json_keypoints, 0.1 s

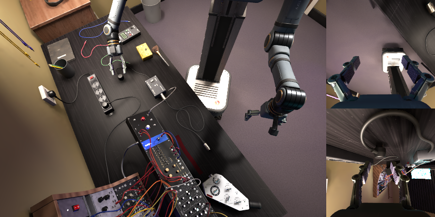R 358 -547 70, 76 30 -58, -33 94 4, 55. L 532 216 155, 0 0 -100, 0 -100 0, 106. Camera 871 -81 920, -37 -16 -92, -25 97 -7
{"right": {"points": [266.4, -582.9, 139.6, 370.2, -582.9, 68.5, 345.0, -511.8, 71.7]}, "left": {"points": [532.2, 215.5, 274.7, 532.0, 152.7, 154.6, 531.9, 278.7, 154.9]}}

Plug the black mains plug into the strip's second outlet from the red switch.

{"right": {"points": [268.7, -580.1, 127.2, 370.6, -584.1, 53.6, 346.7, -512.5, 55.3]}, "left": {"points": [532.1, 215.6, 274.6, 532.0, 152.7, 154.5, 532.0, 278.7, 154.6]}}
